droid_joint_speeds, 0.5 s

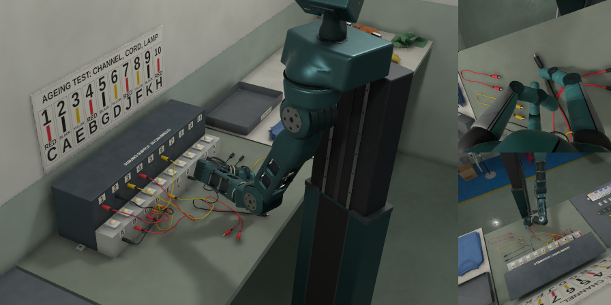R joints 89 17 69 -67 -107 -79, -79 -334 832, -47 16 -87, 83 -27 -50, 27, tips 0 29 106, 15 9 152, -15 9 152. Torso joints 735. Base. Camera 973 809 2009, -53 -65 -53, -79 62 3

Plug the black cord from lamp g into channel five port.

[0.05, 0.08, -0.28, 0.07, -0.04, 0.26, 0.82, 0.000, 0.000, 0.000, 0.000, 0.000, 0.000, 0.000, 0.000, 0.000, 0.000, 0.000, 0.000, 0.000]
